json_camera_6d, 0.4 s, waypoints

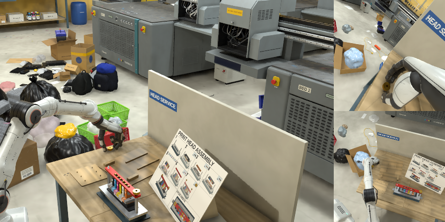R -306 196 2182, -3 92 39, 81 -21 55, 43, tips 21 34 177, 34 99 178, 9 98 178, -14 57 94, -30 55 85. Base. Camera 1055, 3 -92 -39
{"arm": {"position": [-0.306, 0.196, 2.182], "rotation": [-0.584, -0.328, 0.743, 0.811, -0.205, 0.547], "gripper": 0.043, "thumb": [0.021, 0.034, 0.177], "index": [0.034, 0.099, 0.178], "middle": [0.009, 0.098, 0.178], "ring": [-0.014, 0.057, 0.094], "little": [-0.030, 0.055, 0.085]}, "base": [0.000, 0.000, 0.000]}

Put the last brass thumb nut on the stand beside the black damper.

{"arm": {"position": [-0.306, 0.197, 2.182], "rotation": [-0.583, -0.326, 0.744, 0.812, -0.206, 0.546], "gripper": 0.030, "thumb": [0.021, 0.041, 0.177], "index": [0.034, 0.090, 0.178], "middle": [0.009, 0.090, 0.178], "ring": [-0.014, 0.057, 0.094], "little": [-0.030, 0.055, 0.085]}, "base": [0.000, 0.000, 0.000]}
